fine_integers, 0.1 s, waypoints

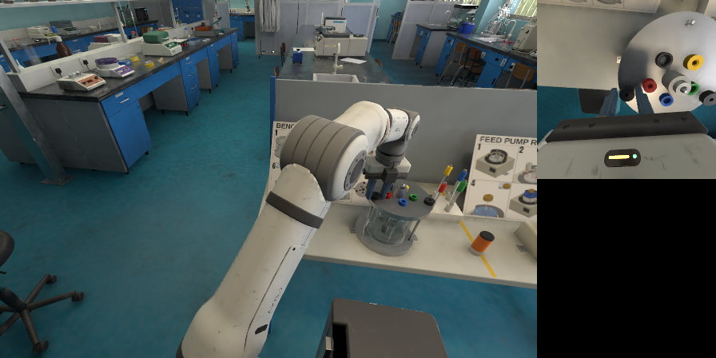R -277 -543 975, 0 0 -100, -98 -18 0, 31. Base. Head -80 37. Camera -62 64 1458, 14 -78 -60, -98 -17 0
-27732,-54289,97473,-24091,20126,38,3147,0,0,0,-13972,6485

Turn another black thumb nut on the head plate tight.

-27727,-54312,97444,-30417,7505,0,3147,-3,-9,-14,-13858,6485
